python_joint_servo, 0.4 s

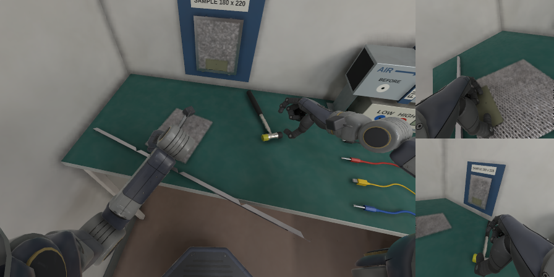R joints 85 82 -99 110 93 -23 16, 496 -225 136, 22 52 -83, 94 11 32, 34, tips 16 14 112, 15 83 117, 6 43 74, -10 40 67, -22 39 60. L joints 21 25 -57 104 -19 -105 99, 491 143 7, 29 -16 -94, -45 -90 1, 29, tips 14 -16 108, 16 -77 109, 6 -43 74, -10 -41 66, -21 -39 59. Torso joints 568. Base. Head 1 53. Camera 106 -1 561, 60 1 -80, 2 -100 0
right.servo_j([1.479, 1.426, -1.722, 1.928, 1.616, -0.407, 0.280])
right.gripper.move(0.034)
right.move_thumb(0.016, 0.014, 0.112)
right.move_index(0.015, 0.083, 0.117)
right.move_middle(0.006, 0.043, 0.074)
right.move_ring(-0.010, 0.040, 0.067)
right.move_little(-0.022, 0.039, 0.060)
left.servo_j([0.374, 0.433, -0.995, 1.810, -0.326, -1.833, 1.720])
left.gripper.move(0.029)
left.move_thumb(0.014, -0.016, 0.108)
left.move_index(0.016, -0.077, 0.109)
left.move_middle(0.006, -0.043, 0.074)
left.move_ring(-0.010, -0.041, 0.066)
left.move_little(-0.021, -0.039, 0.059)
torso.move(0.568)
base.move(0.000, 0.000, 0.000)
head.move(0.016, 0.921)

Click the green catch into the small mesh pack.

right.servo_j([1.362, 1.254, -1.742, 2.080, 0.896, -0.472, 0.643])
right.gripper.move(0.060)
right.move_thumb(0.015, -0.006, 0.124)
right.move_index(0.014, 0.099, 0.126)
right.move_ring(-0.010, 0.041, 0.066)
right.move_little(-0.021, 0.039, 0.059)
left.servo_j([0.372, 0.537, -0.941, 1.819, -0.179, -1.791, 1.581])
left.gripper.move(0.063)
left.move_thumb(0.013, 0.005, 0.124)
left.move_index(0.015, -0.100, 0.125)
left.move_middle(0.006, -0.044, 0.073)
head.move(0.018, 0.921)
